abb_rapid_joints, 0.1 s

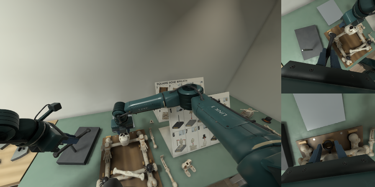R joints 84 13 -106 86 -101 71 78, 473 -9 64, 12 0 -99, -1 -100 0, 42. L joints 81 71 -81 134 -100 67 20, 390 188 210, 32 -33 -89, -71 -71 1, 15. Torso joints 493. Base. Camera 116 -22 571, 81 -21 -55, -25 -97 0
T_ROB_R: MoveAbsJ [84.4,12.8,-106.1,86.3,-101.4,70.9,77.7], vmax, fine, tool0;
T_ROB_R: g_MoveTo 41.7;
T_ROB_L: MoveAbsJ [81.4,70.5,-81.3,134.0,-100.3,66.6,19.9], vmax, fine, tool0;
T_ROB_L: g_MoveTo 14.9;
Set_torso [493.0];
Set_base [0.0,0.0,0.0];

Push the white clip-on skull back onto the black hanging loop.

T_ROB_R: MoveAbsJ [85.1,13.3,-105.7,86.8,-100.9,71.5,77.5], vmax, fine, tool0;
T_ROB_L: g_MoveTo 0.0;
Set_base [0.2,0.1,0.0];
